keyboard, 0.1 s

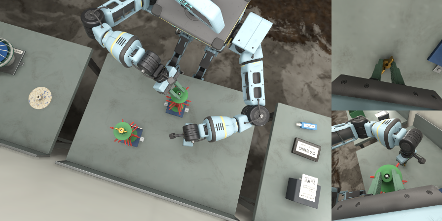R 63 889 263, 60 71 -38, -53 0 -85, 28. L 117 1144 94, 0 100 0, 12 0 99, 22. Camera 1960, 0 98 20, 100 0 0

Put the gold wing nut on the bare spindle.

R> f1 x28 L> x22
